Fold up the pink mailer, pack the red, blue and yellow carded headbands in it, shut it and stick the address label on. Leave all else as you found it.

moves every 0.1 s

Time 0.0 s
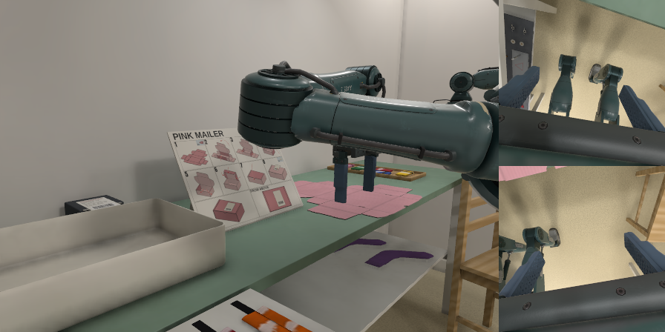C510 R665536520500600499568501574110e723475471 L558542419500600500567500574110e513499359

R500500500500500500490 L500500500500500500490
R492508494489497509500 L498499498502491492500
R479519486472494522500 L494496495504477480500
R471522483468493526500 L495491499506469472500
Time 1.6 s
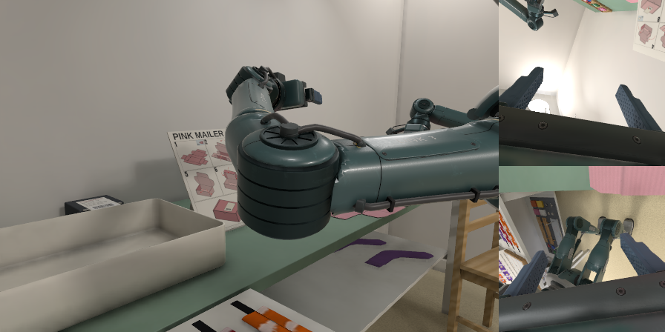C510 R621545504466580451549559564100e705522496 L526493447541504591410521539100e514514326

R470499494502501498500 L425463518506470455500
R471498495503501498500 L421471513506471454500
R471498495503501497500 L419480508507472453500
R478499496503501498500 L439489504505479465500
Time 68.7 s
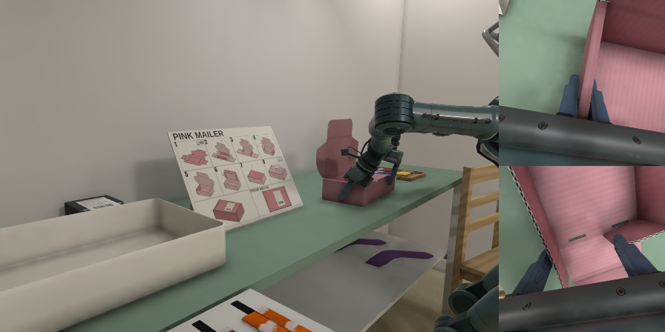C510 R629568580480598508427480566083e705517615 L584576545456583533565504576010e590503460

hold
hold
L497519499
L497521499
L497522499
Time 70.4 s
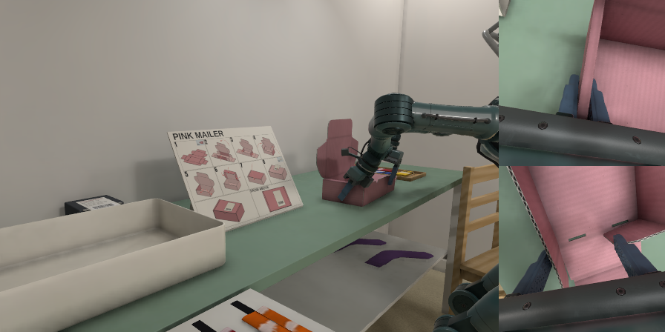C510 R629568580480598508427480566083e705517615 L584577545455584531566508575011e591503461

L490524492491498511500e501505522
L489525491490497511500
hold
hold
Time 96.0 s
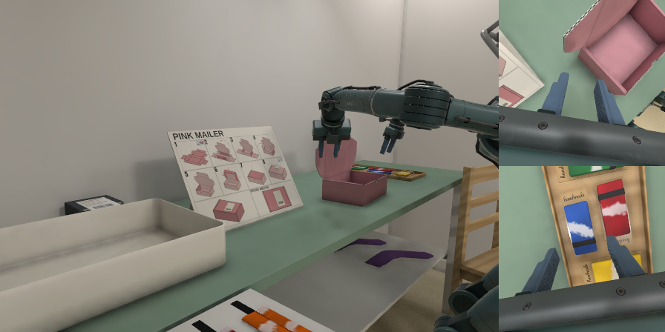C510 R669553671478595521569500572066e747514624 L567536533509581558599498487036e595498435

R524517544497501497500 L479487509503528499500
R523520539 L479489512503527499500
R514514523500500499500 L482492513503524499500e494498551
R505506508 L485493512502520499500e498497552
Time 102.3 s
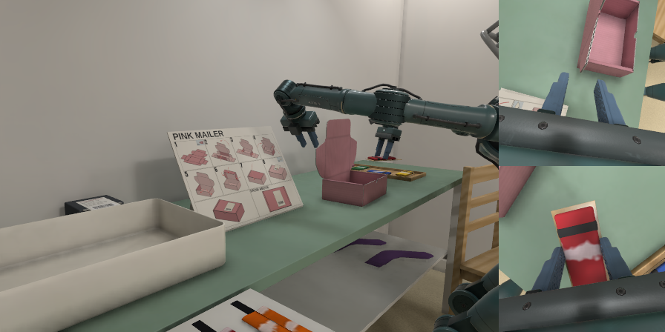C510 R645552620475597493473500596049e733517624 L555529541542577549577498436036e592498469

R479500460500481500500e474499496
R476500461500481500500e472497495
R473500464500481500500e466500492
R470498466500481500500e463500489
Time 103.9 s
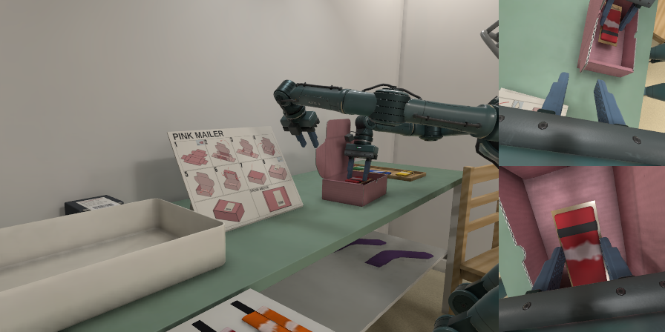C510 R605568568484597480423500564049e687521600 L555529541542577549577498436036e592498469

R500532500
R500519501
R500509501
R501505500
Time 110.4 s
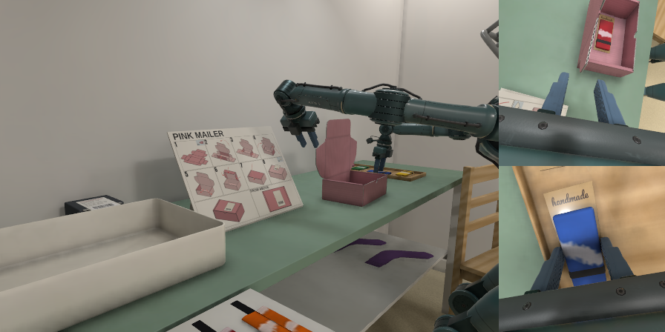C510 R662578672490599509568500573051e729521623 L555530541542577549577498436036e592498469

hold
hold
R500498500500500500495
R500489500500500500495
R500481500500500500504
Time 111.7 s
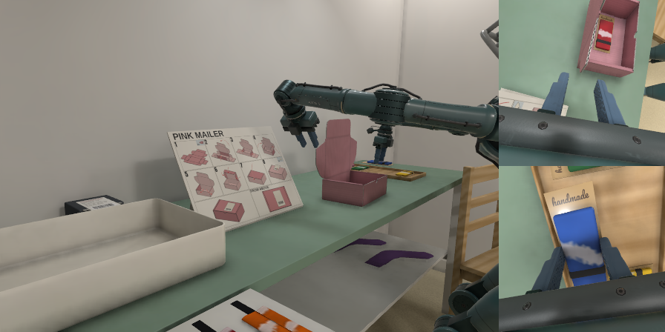C510 R662563672490599509568500573049e729516623 L555529541542577549577498436036e592498469

R497464492500499500500
R494472482500493500500e507487501
R491481472500487500500
R489490466500483500500
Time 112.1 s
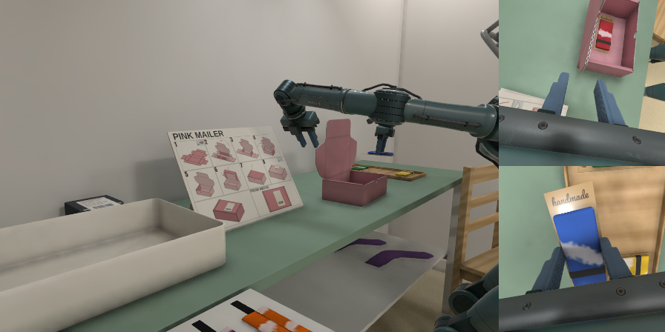C510 R659552663488599509558500581049e731511624 L555529541542577549577498436036e592498469

R487497463500481500500
R487500462499481500500
R487501462499481500500
R487501463499481500500
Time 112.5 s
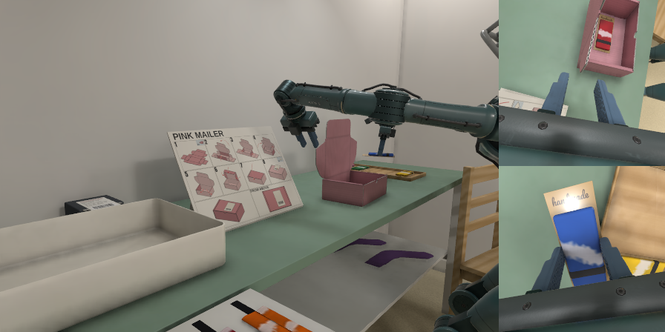C510 R654552647487599505533500594049e733513624 L555530541542577549577498436036e592498469

R487500463500481500500
R487500462500481500500e495498500
R487500462500481500500
R487499463500481500500
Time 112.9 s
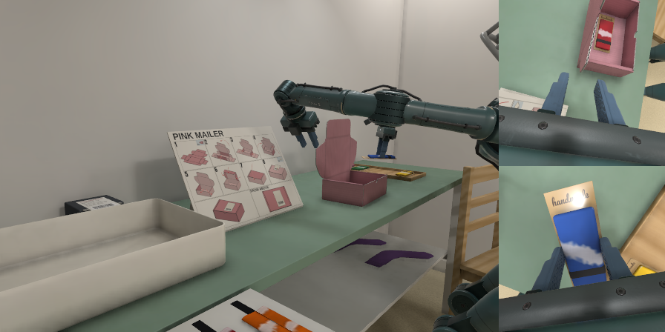C510 R649552631486599501505499600049e731513624 L555530540542577548577498436036e592499469

R487499463499481500500
R486501463499481499500
R485501463500481500500
R483500464500481500500
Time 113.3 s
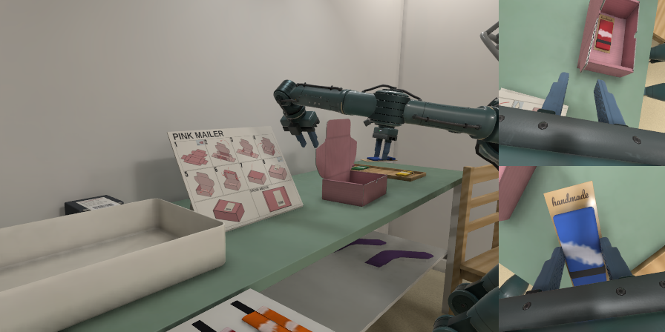C510 R643552615486599497477500597049e725514623 L555530541542577549577498436036e592499469

R481499465500481500500
R478499467500481500500
R475499469500481500500
R474499470499481500500e472496489
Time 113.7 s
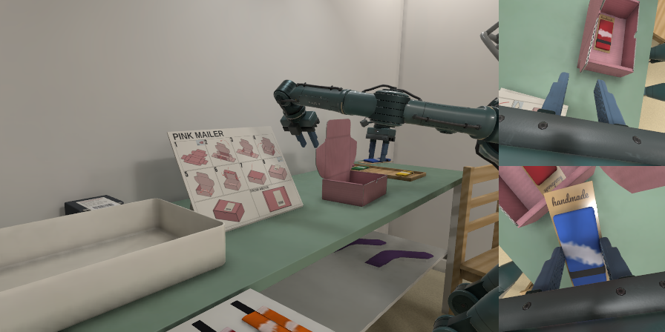C510 R633552601488599493450500587049e714514619 L555529541542577548577498436036e592499469

R474499471500481500500
R474499471500481501500
R474501471500482501500
R473500471500485500500
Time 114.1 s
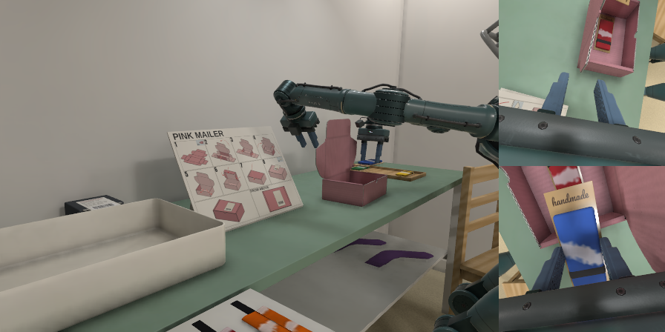C510 R622552588490599490428500570049e701513613 L555530541542577548577498436036e592498469

R473499470500489500500
R474499470
R474500471500498501500
R475506472
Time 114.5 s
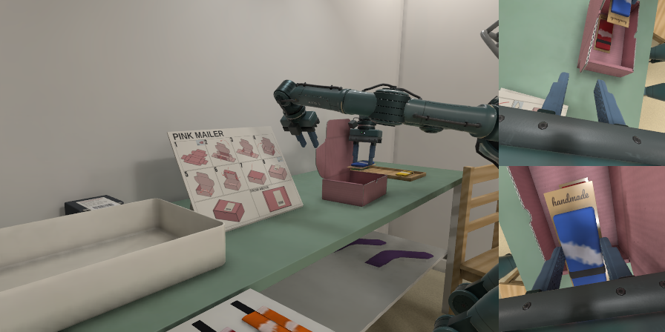C510 R611552575491599489423500564049e689512603 L555530541542577548577498436036e592498469

R477513475e478502478
R484524483e486507485
R491533490e494514492
R497539496e499520497
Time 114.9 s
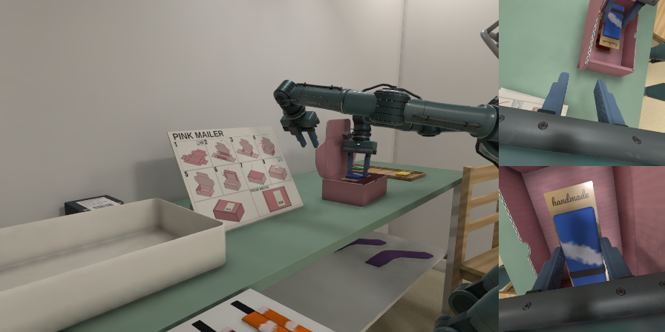C510 R605563568491599489423500564049e682516596 L555529541542577549577498436036e592498469

R500537500e500518499
R501529500
R500518501
R500509500
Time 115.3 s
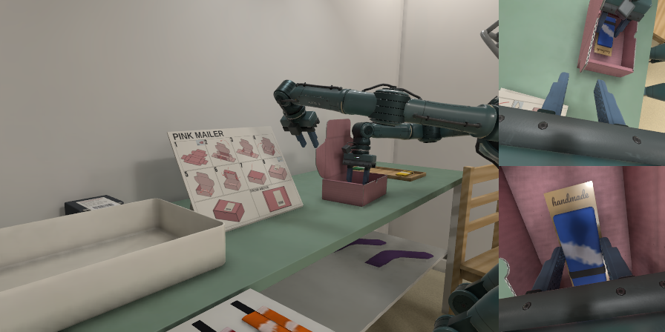C510 R605574568491599489423500564049e683522596 L555530541542577549577498436036e592498469

R500505500
hold
hold
hold
R500500500500500500517
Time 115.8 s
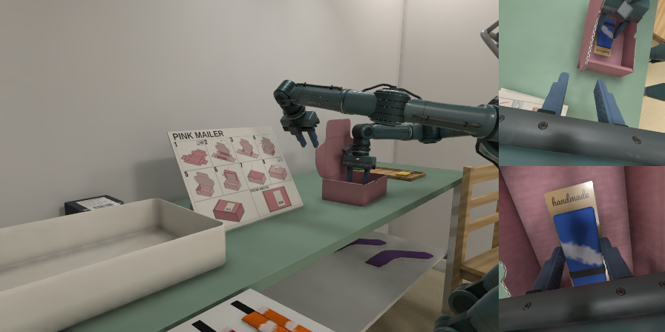C510 R605575568491599489423500564049e683522596 L555530541542577549577498436036e592498469

hold
hold
hold
R500487500
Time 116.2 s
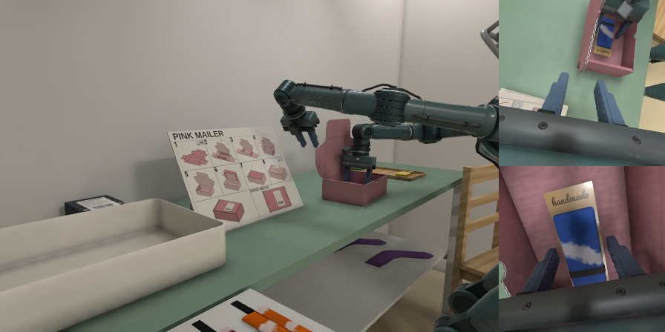C510 R605575568491599489423500564066e683522596 L555530541542577549577498436036e592498469

R500464500
R503449503
R508447509
R517459519501500499500
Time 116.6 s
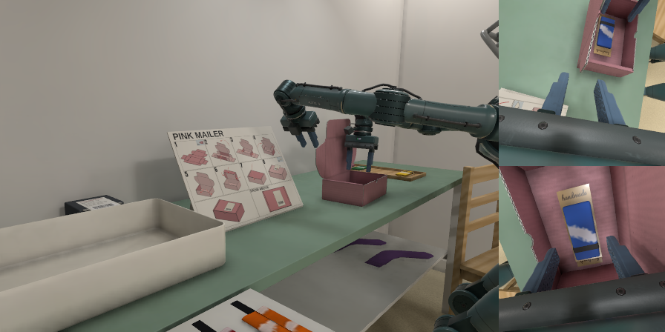C510 R607554571491599489423500564066e683514598 L555530541542577549577498436036e592498469

R528477531501501499500e525487526
R535493539501501499500
R537500543501501498500
R538502543
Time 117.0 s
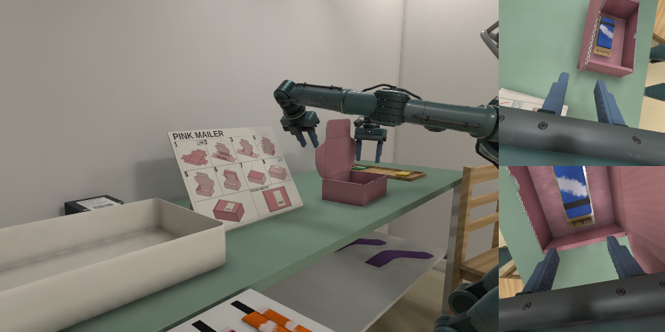C510 R622551588492599491424500565066e696511610 L555529541542577549577498436036e592498469

R538503542501501498500
R538503541502501498500
R537502542e537500517
R537502543501500498500e539497515
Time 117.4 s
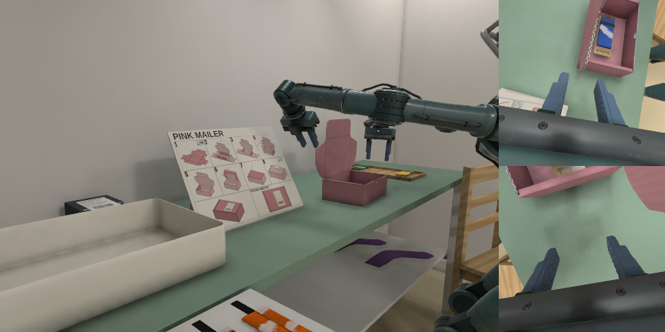C510 R638552606494600493425500566066e713513619 L555529541542576549577498436036e592498469

R538502542501501498500
R538501541502501498500
R538500541
R539501541501501499500
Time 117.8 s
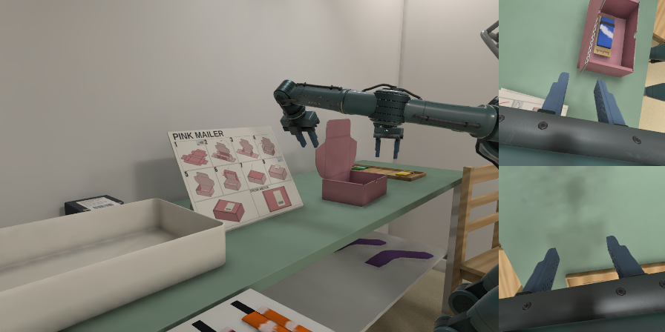C510 R654552624496600495425500566066e729513623 L555529541542577549577498436036e592498469

R539501541502501498500
R538500541502501498500
R538500541e528496501
R539501541501501499500e527495500
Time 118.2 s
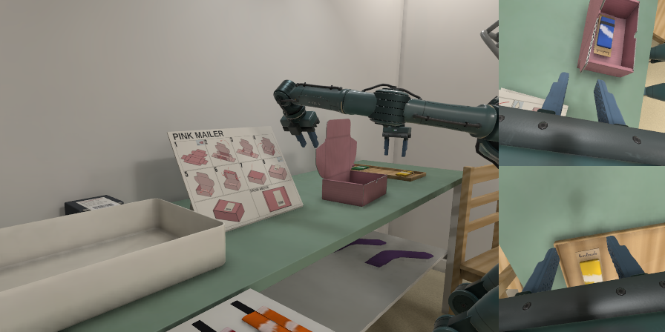C510 R670553642497600497426500567066e742512625 L555529541542577549577498436036e592498469

R539500541502501499500
R538503540502501498500
R538508541502501498500
R537515540
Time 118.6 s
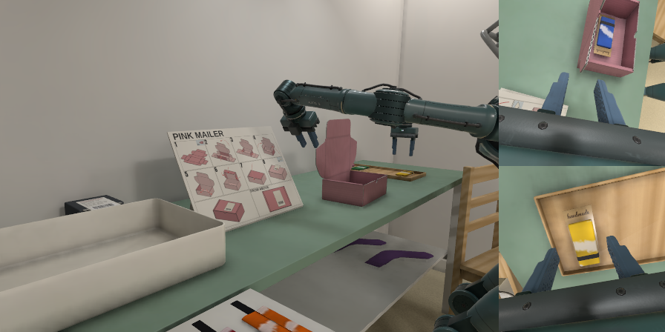C510 R686555660499600499427500568066e751512624 L555530541542577549577498436036e592498469

R536520538501500499500
R527518529
R513509514
hold
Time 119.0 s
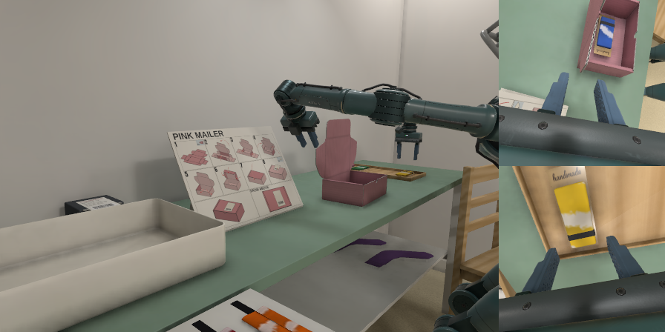C510 R695561670500600499427501568066e755514624 L555530541542577549577498436036e592498469

hold
hold
R493511493
R488522486
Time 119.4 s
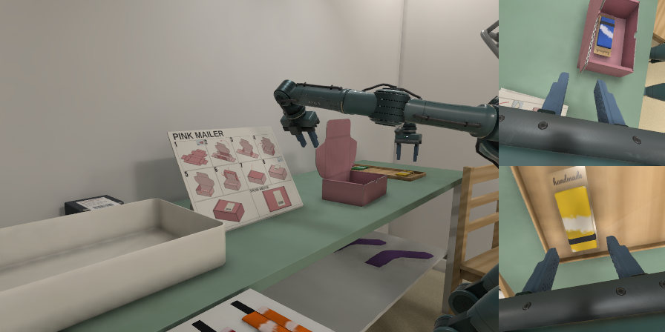C510 R693564668500600500427500568066e755514623 L555529540542577549577498436036e592498469

R488530487
R493531492e500508499
R497526496500501500500e499504500
R499519498
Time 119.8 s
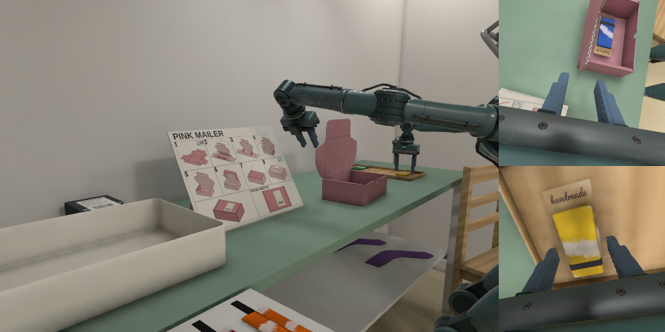C510 R691576664500600500427500569066e754518623 L555529541542577549577498436036e592498469

R500512500
R500507500
hold
hold
R500500500
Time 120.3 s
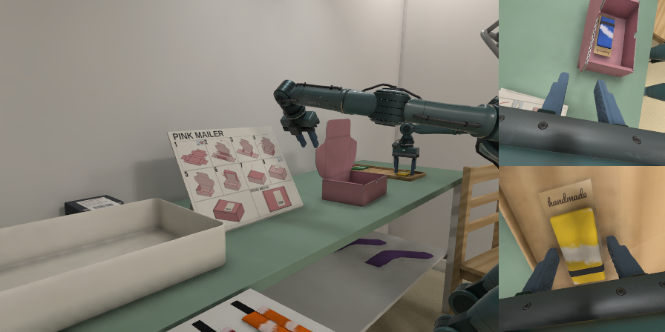C510 R691578664500600500428500569066e754519623 L555530541542577549577498436036e592498469

hold
R501500500500500500495
hold
R500500500500500500495
hold
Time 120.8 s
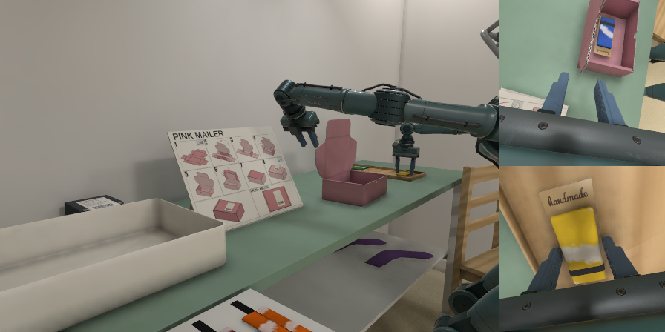C510 R691578664500600500428500569057e754519623 L555530541542577549577498436036e592498469

R500500500500500500495
R500500500
R500500500500500500495
hold
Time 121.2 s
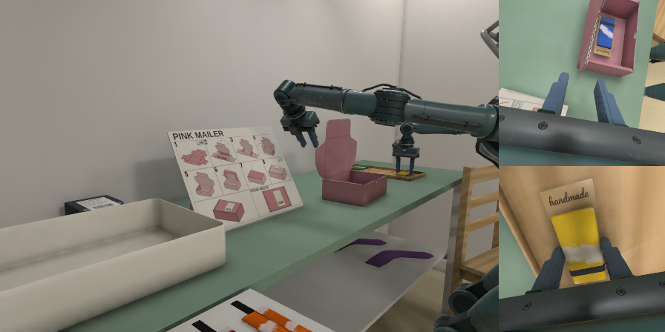C510 R691578664500600500428500569050e754519623 L555530541542577549577498436036e592498469

R500500500500500500495
hold
R500498500500500500495
R500489500500500500504
R500481500
R500485500
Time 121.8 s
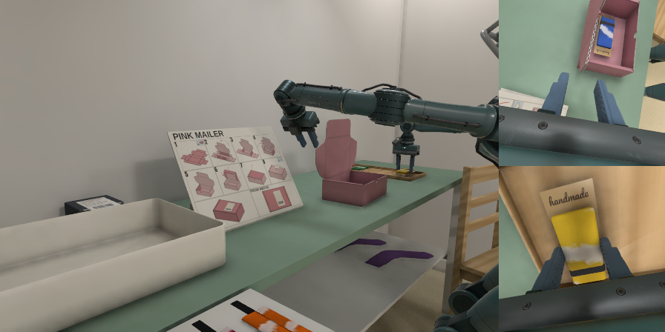C510 R691574664500600500427500569049e754517623 L555530541542577549577498436036e592498469

hold
hold
hold
R499476500
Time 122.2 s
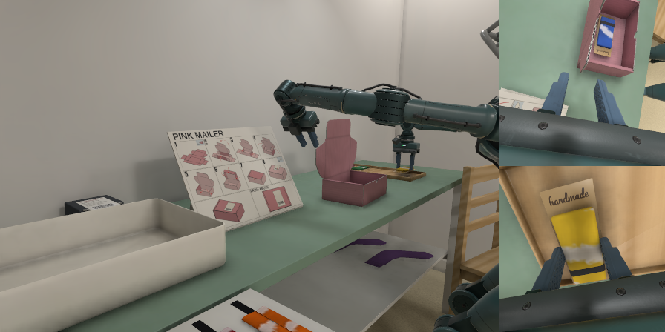C510 R691572664501600499428501569049e754517623 L555530541542577549577498436036e592498469

R498454498
R490450488
R479462478500499500500
R469478468
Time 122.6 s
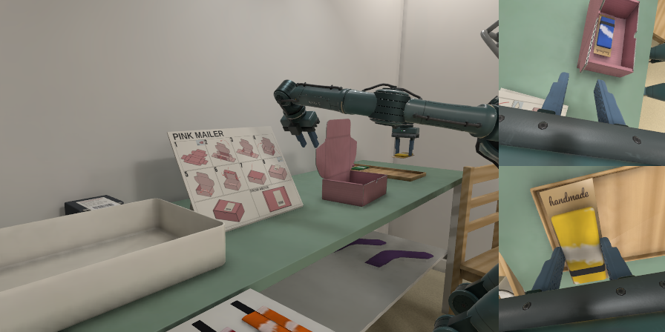C510 R685553658500600500427500568049e752512624 L555529541542577549577498436036e592498469

R463492461e482497502
R461499459500499500500e478499502
R461500459e475498502
R461501458499499500500
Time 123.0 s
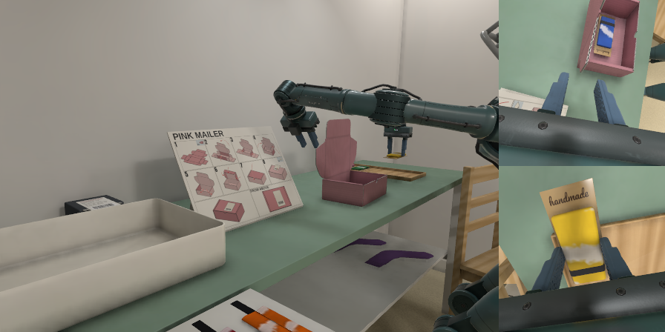C510 R669552640500600501426500568049e743511625 L555530541542577548577498436036e592499469

R461500459499499500500
R461500459
R461500459500499500500
R460500458500498500500
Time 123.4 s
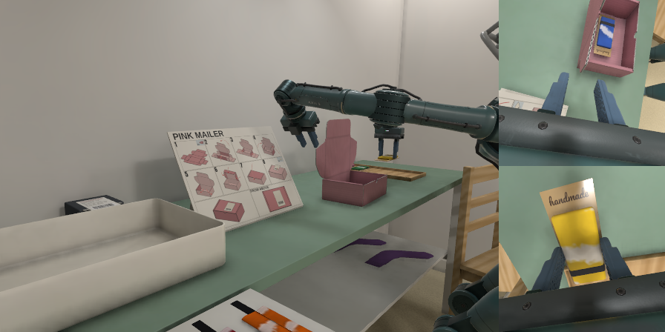C510 R652552622501600500425500566049e728512623 L555529541542577549577498436036e592499469

R461500459
R461500459500499501500e463497489
R462499458500499501500
R462499457
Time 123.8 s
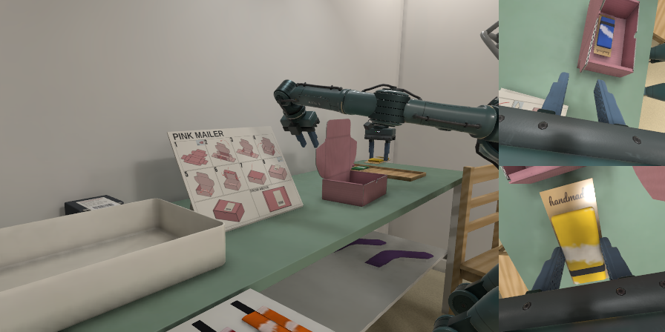C510 R636552604500600500424500565049e711511618 L555529541542577549577498436036e592498469

R462499458499499500500
R462499458
R462499458500499501500
R462499458
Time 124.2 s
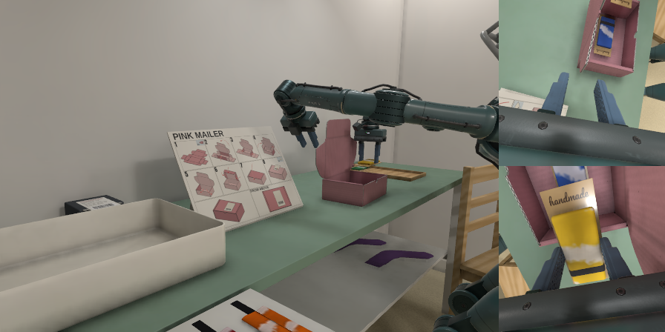C510 R620552585500600500423500564049e694511608 L555530541542577548577498436036e592499469

R463500458e462493465
R465509461e467497465
R469520465
R480537478
